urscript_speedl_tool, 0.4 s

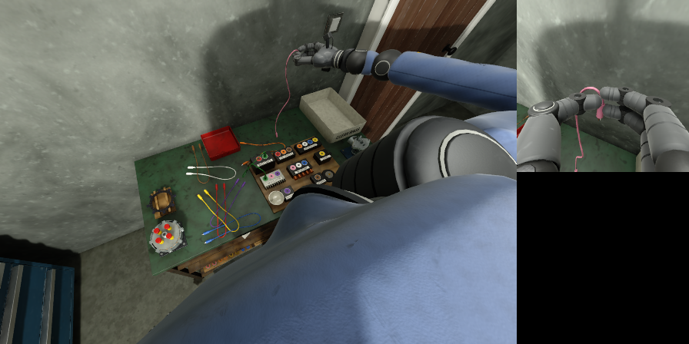R 168 451 869, -67 25 70, 72 -3 69, 0, tips 0 -13 160, 15 5 160, -15 10 161. Base. Head -39 58. Camera 1743, 0 85 53, 100 0 0

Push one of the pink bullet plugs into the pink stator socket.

speedl(in_tool([0.000, 0.000, 0.000, 0.00, 0.00, 0.00]), a=5)
rq_move(255)
set_thumb([0.000, 0.000, 0.000])
set_index([0.000, 0.000, 0.000])
set_middle([0.000, 0.000, 0.000])
set_base([0.000, 0.000, 0.000])
set_head([0.00, 0.00])
